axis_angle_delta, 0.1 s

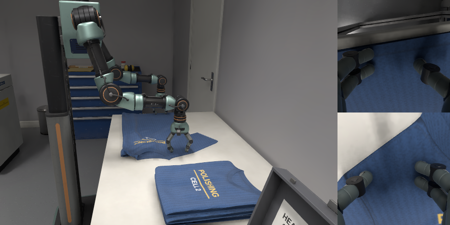R 467 -330 19, 0 0 -100, -95 31 0, 56, tips 0 -37 145, 12 35 146, -12 36 146. L 516 265 20, 0 1 -100, 96 -28 0, 52, tips 0 35 145, 12 -34 146, -12 -34 146. Base. Camera 124 -1366 559, 25 92 -31, 97 -26 2

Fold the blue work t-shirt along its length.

right position: 0.1 0.0 -0.4; gripper: 5.6; thumb: 0.0 0.0 0.0; index: 0.0 0.1 0.0; middle: 0.0 0.0 0.0
left position: 0.0 0.1 -0.4; rotation: 0.13 -0.99 -0.02 0.1; gripper: 5.2; thumb: 0.0 0.0 0.0; index: 0.0 0.0 0.0; middle: 0.0 0.0 0.0
base: 0.0 0.0 0.0
